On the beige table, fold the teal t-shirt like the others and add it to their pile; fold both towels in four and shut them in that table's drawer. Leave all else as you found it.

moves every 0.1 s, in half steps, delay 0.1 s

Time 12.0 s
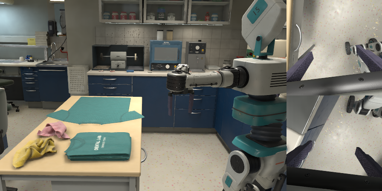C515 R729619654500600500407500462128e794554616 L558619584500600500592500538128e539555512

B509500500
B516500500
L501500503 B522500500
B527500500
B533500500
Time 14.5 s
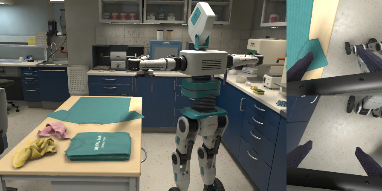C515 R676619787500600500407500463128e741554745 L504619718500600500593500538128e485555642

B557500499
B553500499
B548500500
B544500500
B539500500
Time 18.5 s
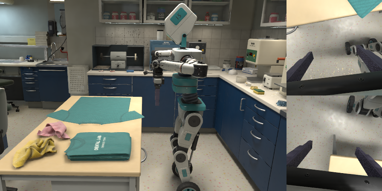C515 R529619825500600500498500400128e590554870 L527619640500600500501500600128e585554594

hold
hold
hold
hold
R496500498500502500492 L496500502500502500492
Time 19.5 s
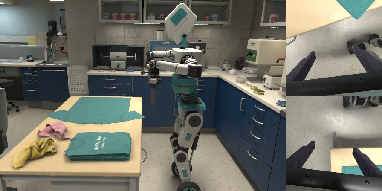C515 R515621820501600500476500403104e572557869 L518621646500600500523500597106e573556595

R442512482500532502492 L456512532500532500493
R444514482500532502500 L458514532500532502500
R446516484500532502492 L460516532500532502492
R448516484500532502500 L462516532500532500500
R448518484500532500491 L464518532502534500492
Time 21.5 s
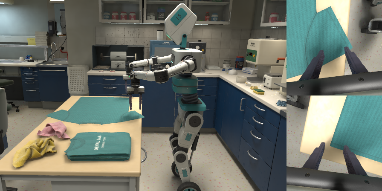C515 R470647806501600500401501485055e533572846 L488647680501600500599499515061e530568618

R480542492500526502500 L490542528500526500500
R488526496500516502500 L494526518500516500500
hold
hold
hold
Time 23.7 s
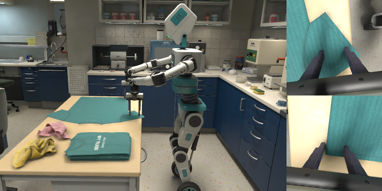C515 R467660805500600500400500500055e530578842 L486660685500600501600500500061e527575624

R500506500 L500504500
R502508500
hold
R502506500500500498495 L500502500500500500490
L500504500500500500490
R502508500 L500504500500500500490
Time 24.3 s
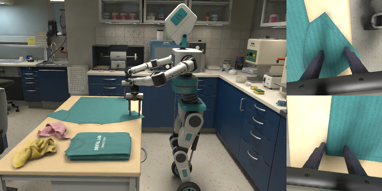C515 R467660805499600500400499501055e531578842 L486660685500600501600500500061e527575624

hold
L500504500500500500504
hold
hold
R502506500
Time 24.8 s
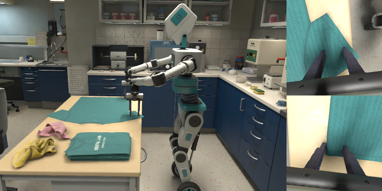C515 R467660805499600500400499501050e531578842 L486660685500600501600500500054e527575624

hold
hold
hold
hold
hold
L500506500
hold
L500504500
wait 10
L500506500
hold
L500504500
R504508500
hold
R504506500
hold
hold
R502508500
L500506500
hold
L500504500
hold
hold
R504506500 L500506500
hold
hold
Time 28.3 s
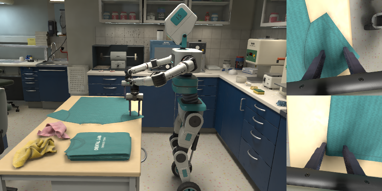C515 R467660805499600500400499501049e530578842 L486660685500600501600500500055e527575624

hold
R502508500 L500504500
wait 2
L500506500
R504506500
hold
R502506500500498498492 L500504500500500500490
L500506500500500500490
R502508500 L500506500500500500490
L500504500
hold
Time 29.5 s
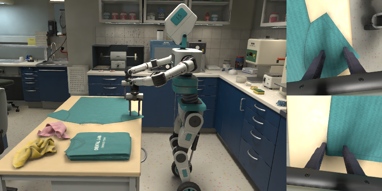C515 R466660805499600500400499500042e531578842 L486660685500600501600500500047e527575624

L500506498500500500503
R504506500500500496495 L500506500500500500496
hold
hold
R504508500 L500504498500500500492
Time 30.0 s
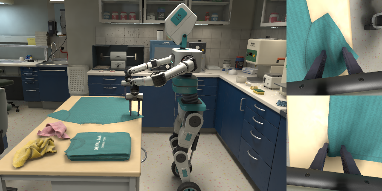C515 R466660805499600500400499500037e530578842 L486660685500600501600500500043e527575624

hold
L500506500
R504508502500500498494 L500506500498500500495
hold
hold
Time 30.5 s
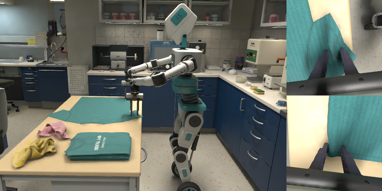C515 R466660805499600500400499500037e530578842 L486660685499600500600501500035e527575624

hold
R504508500500500498494 L500506498500500498493
hold
L500506498500500500500
hold
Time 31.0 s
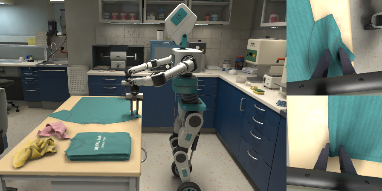C515 R466660805499600500400499500026e531578842 L486660685500600500600500500028e527575625

R504508500500500496495 L500504500500500500494
L500506500
hold
R504506500
R504506500500500498493 L500506498500500500494
R504508502
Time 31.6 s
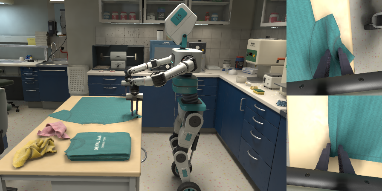C515 R466660805500600500400500500015e530578842 L486660685500600500600500500017e527575624

hold
hold
R504508502500502498495 L500506498500500498493
hold
R504508500502500498500
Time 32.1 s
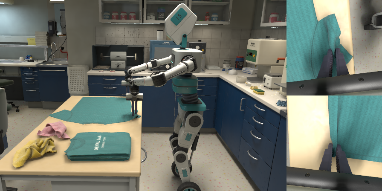C515 R467660805499600499400499500011e531578842 L486660685500600501600500499010e527575624

hold
R504508500500500498495 L500504500500498500497
hold
L502506500500500500503
R502506502
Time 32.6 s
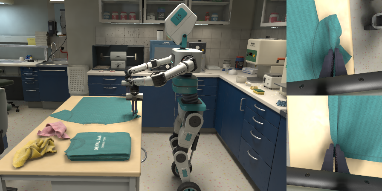C515 R467660805499600500400499500005e531578842 L486660685500600501600500500006e527575624

L500504498500500500495
hold
hold
hold
hold
hold
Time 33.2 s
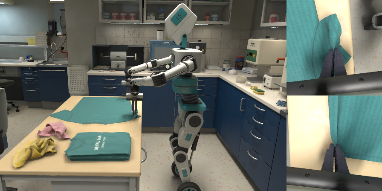C515 R467660805499600500400499500005e530578842 L486660685499600501600501500004e527575624

L500506500
R502508500
hold
L502504500
hold
R502506502
hold
hold
L500506500
hold
hold
L500504500
hold
hold
hold
L500506500
hold
hold
L500504500
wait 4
L500506500
hold
hold
L500504500
hold
hold
hold
L500506500
hold
hold
L500504500
hold
hold
hold
L500506500
hold
hold
L500504500
hold
hold
hold
L500506500
hold
hold
hold
R506498500 L504496498498500498500
R510492500502500498500 L510490498
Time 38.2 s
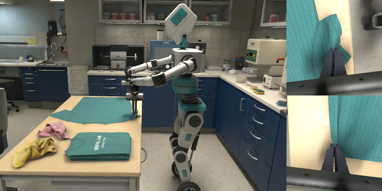C515 R467660805500600500400500500005e530578842 L486660685499600501600501500004e527575624

R510488500 L512486500
R512488500 L514486500
R516492500 L516492500
R518496500 L518496500
R522500500 L522498498
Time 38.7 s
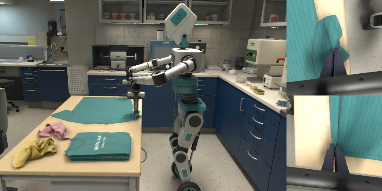C515 R470658805500600500400500500004e532577844 L489657685500600500600500500004e528574623

R524500500 L526500500
R528500500 L528500500
R530500502 L530498498498502498500
R534500500 L532498500
R536500500 L534500500
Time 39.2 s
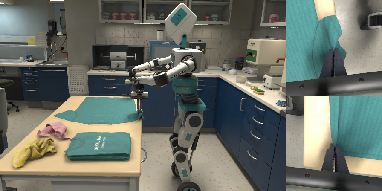C515 R477658805500600500400500500004e536577848 L496657685500600500600500499004e530574620

R540500500500500498500 L538500500
R542500500 L542498500
R546500500 L544498500e514494484
R550500500 L546500500e514496486
R552500500 L550500500e516500484
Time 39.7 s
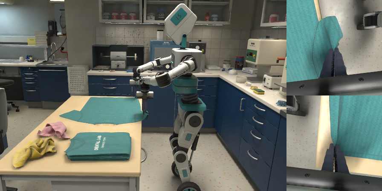C515 R488657804501600500400501500004e542576853 L507656685500600499600499499004e534574617

R552500500 L552502500e516502484
R556500500 L554500500e514502488
R556500500 L552500500
R534500500 L532500500
R512502500 L510500500
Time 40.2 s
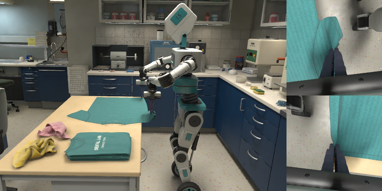C515 R503657804500600500400500500004e551573859 L521656685500600499600500499004e538575613

hold
L500500500
hold
hold
hold
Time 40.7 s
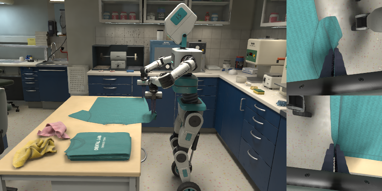C515 R505658804501600500400501500004e552573860 L523656685501600499600499499004e538575613

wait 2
R498492500500500498500 L496484500
R496484500500500496500 L492466500
R492482500500500494500 L490460500502498498500
R492482500500500494500 L486462500
R490484500500502494500 L482464500500500496500
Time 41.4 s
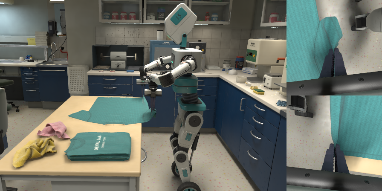C515 R504655804504600500400504500004e550573859 L521650685501600500600499500004e538572613

R490486500500502494500 L480466500
R488488502500500494500 L476468502500500498500
R486488502500500494500 L472470502500500498500
R484488500500500494500 L466470500
R482488500500500494500 L460472500500500498500
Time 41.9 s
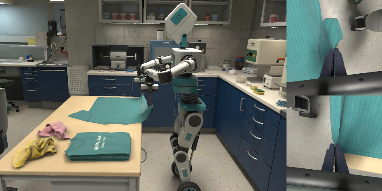C515 R501651805510600500400510501004e547572857 L515641685504600500600496500004e535568614

R480490500500500494500 L458476500500500496500
R478492500500500494500 L456478500
R478492500500500494500 L454482500500500498500
R478494500500500494500 L452486500500500498500e480486518
R476496500500500496500 L450488500500500498500
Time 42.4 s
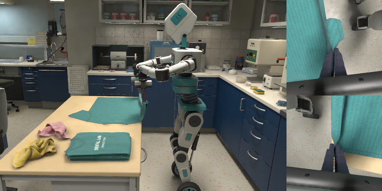C515 R495648805516599500401516501004e541573853 L503634685506600500600494500004e531565617

R476496502500500496500 L446488500500500498500
R476496500502500494500 L446490500
R476498500502500494500 L448496500500500498500
R476500500500500494500 L448500500
R476502500500500494500 L446504500500500498500
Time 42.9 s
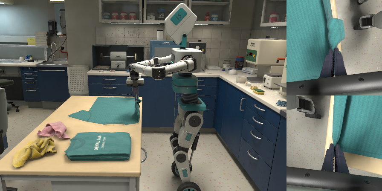C515 R489647805521598500402521501004e535573848 L489632685509600500600491500004e525564623

R478502500500500494500 L446508500
R478504500500500494500 L448510500500500498500
R478506500500500494500 L450512500
R478506502500500494500 L452514500500500498500
R480506502500498496500 L454518500
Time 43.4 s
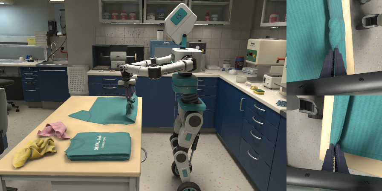C515 R482648805527596500404527501004e529574841 L474634685512599500599488499004e520565632

R480508500500498496500 L458520500500500498500
R482510500502500494500 L460524500
R482510500502500494500 L460528500500500498500
R484512500500500494500 L464530500
R488512500500500494500 L470532500498500500500
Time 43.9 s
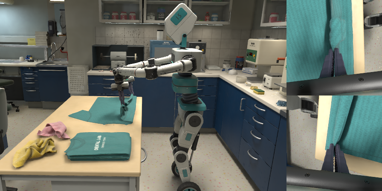C515 R477650805533594500406533501004e523575834 L463640685515599501599485499004e515567643

R492512500500500496500 L476534500498498498500
R492512500500500496500 L480534500
R492516500500500494500 L484534500500500498500
R494516500500500494500 L486536498
R496514500502500494500 L488540500500500498500
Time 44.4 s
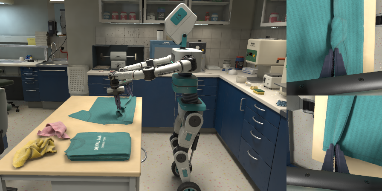C515 R474654805538592500408538501004e519576826 L456649685517599500599483500004e512571653

R498514500502500494500 L492538500500500498500
L498524500
hold
hold
hold
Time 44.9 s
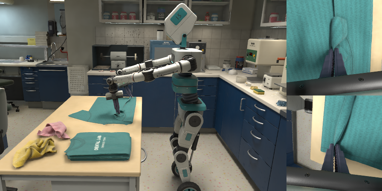C515 R474657805542591500409542501004e517578820 L454657685518598500598482500004e511575660

hold
hold
hold
R502498500498500498500 L504490500500500496500
R504494500 L508482500500502494500
R506494500500500498500 L512480500500502494500
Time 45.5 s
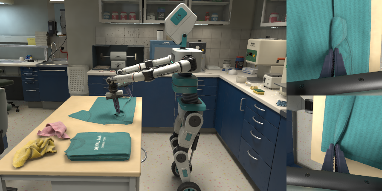C515 R474656805543590500410543501004e517578820 L455655685520598501598480500004e511574660

R506496500500500498500 L514484500500500494500
R506498498 L514490500500500494500e496492500
R506498500498500498500 L512494502500500494500e498492502
R506500500 L512498500500500494500e498496504
R504502500500500496500 L514502500500500492500
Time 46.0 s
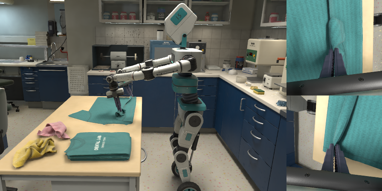C515 R476655805544590499410544500004e517577821 L458652685525597500597475499004e511572659

R504502500 L514506500500500492500
R506504500500500496500 L514510500500500494500
R506506500 L512514500500500494500
R504506500500500498500 L512516500500500494500
R502504500 L508510500
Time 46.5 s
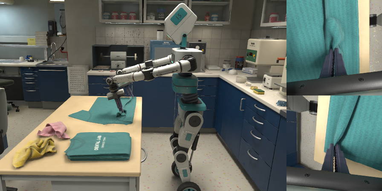C515 R477656805547588499412547500004e517578820 L462655685531595500595469499004e511574662

L504504500
hold
hold
R492502502502500502500 L484500500500500506500
R486502502502500506500 L470500500498500514500
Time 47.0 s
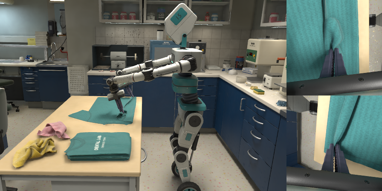C515 R477657805547588499412547500004e517578820 L462656685531595500595469499004e511574662

R484500500502500506500 L466500500498500516500
R486500502500500506521 L470500500500500516521
R490500500 L480500500
R496500500500500502500
hold
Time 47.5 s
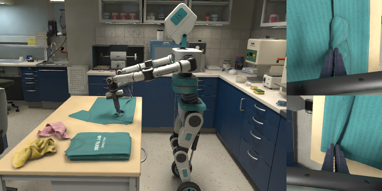C515 R474657805543590500410543501006e516578819 L455656685520598500598480499005e511574660

hold
hold
R498500500 L498500500500500502500
R492502500500500506500 L488500500500500508500
R482500500500500514500 L478500500500500514500
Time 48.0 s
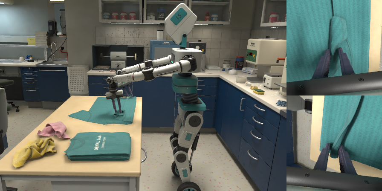C515 R473657805542591500409542501025e516578819 L455656685518598500598482499025e511574660

R478500500500500516500 L474498502500500516500
R476500500500500514500 L472498500500500516500
R472500500500500514500 L472500500500500518500
R470500498500500516505 L472498500500498518505
R466498498500500520500 L470494498500494514500
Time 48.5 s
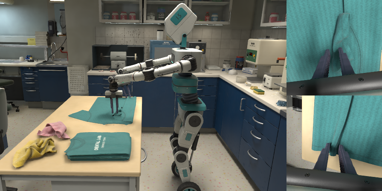C515 R466657805527596500404527501025e518577824 L446655685501600499600499500025e512573654

R462496500500500522509 L466488498502488512510
R458494500500500522500 L466484498502486512500
R456490500500500522509 L468480496500486512514
R462488500500500524500 L470476496500484512500
R472486500500500522500 L474474496502484512503e502484486
